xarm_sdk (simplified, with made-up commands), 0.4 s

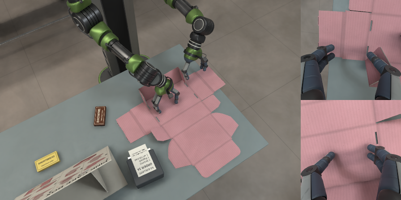R 567 -16 22, 35 -4 -93, -1 -100 4, 80, tips 0 -49 146, 12 48 147, -12 49 146. L 491 188 59, 30 6 -95, 9 -100 -4, 80, tips 0 49 146, 12 -48 146, -12 -48 146. Base. Camera 1001 -290 1004, -44 19 -87, 47 88 -4
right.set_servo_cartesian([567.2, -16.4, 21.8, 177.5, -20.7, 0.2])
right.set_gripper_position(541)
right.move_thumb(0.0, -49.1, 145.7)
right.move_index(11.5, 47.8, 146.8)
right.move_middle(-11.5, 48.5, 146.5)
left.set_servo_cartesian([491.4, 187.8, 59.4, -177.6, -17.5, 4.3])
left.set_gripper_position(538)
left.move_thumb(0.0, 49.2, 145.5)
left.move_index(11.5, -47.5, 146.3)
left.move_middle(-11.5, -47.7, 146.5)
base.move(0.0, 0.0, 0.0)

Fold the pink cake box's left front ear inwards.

right.set_servo_cartesian([565.8, -17.0, 8.5, 177.3, -20.4, 0.5])
right.set_gripper_position(441)
right.move_thumb(0.0, -49.4, 146.5)
right.move_index(11.5, 47.6, 146.8)
right.move_middle(-11.5, 37.3, 147.4)
left.set_servo_cartesian([488.1, 146.6, 52.4, -175.1, -2.1, 4.3])
left.move_thumb(0.0, 49.1, 145.7)
left.move_index(11.5, -47.4, 147.1)
left.move_middle(-11.5, -47.6, 146.6)
base.move(0.0, 0.1, 0.0)
